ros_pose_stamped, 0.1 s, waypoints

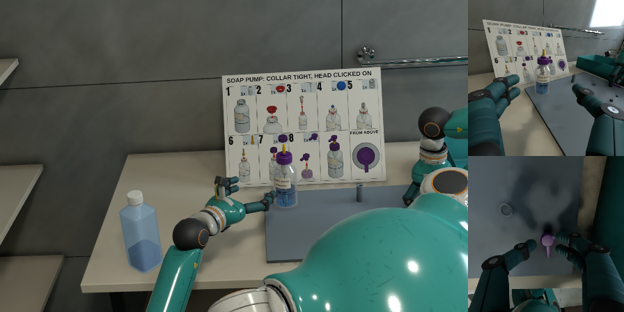R 300 -433 842, 0 0 -100, -60 -80 0, 30, tips 0 -24 145, 12 24 146, -12 23 146. L 525 -96 945, 36 -93 -10, -93 -36 0, 83, tips 0 51 145, 12 -50 147, -12 -50 147. Base. Camera -578 674 1768, 73 -48 -48, -58 -81 -7
right_pose: {position: {x: 0.2999, y: -0.4334, z: 0.8424}, orientation: {x: 0.949, y: -0.315, z: -0.001, w: 0.001}}
right_gripper: {position: 0.0296}
right_thumb: {thumb_x: 0.0000, thumb_y: -0.0236, thumb_z: 0.1445}
right_index: {index_x: 0.0115, index_y: 0.0235, index_z: 0.1459}
right_middle: {middle_x: -0.0115, middle_y: 0.0227, middle_z: 0.1461}
left_pose: {position: {x: 0.5250, y: -0.0957, z: 0.9454}, orientation: {x: 0.612, y: -0.417, z: 0.555, w: 0.380}}
left_gripper: {position: 0.0833}
left_thumb: {thumb_x: 0.0000, thumb_y: 0.0507, thumb_z: 0.1452}
left_index: {index_x: 0.0115, index_y: -0.0495, index_z: 0.1468}
left_middle: {middle_x: -0.0115, middle_y: -0.0498, middle_z: 0.1469}
base: {forward: 0.0000, left: 0.0000, turn_left: 0.000}

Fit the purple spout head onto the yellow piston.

right_pose: {position: {x: 0.3000, y: -0.4332, z: 0.8380}, orientation: {x: 0.949, y: -0.315, z: 0.001, w: 0.001}}
right_gripper: {position: 0.0331}
right_thumb: {thumb_x: 0.0000, thumb_y: -0.0263, thumb_z: 0.1454}
right_index: {index_x: 0.0115, index_y: 0.0246, index_z: 0.1470}
right_middle: {middle_x: -0.0115, middle_y: 0.0247, middle_z: 0.1470}
left_pose: {position: {x: 0.5251, y: -0.0961, z: 0.9454}, orientation: {x: 0.613, y: -0.415, z: 0.555, w: 0.380}}
left_gripper: {position: 0.0848}
left_thumb: {thumb_x: 0.0000, thumb_y: 0.0516, thumb_z: 0.1449}
left_index: {index_x: 0.0115, index_y: -0.0492, index_z: 0.1468}
left_middle: {middle_x: -0.0115, middle_y: -0.0502, middle_z: 0.1469}
base: {forward: 0.0000, left: 0.0002, turn_left: 0.000}
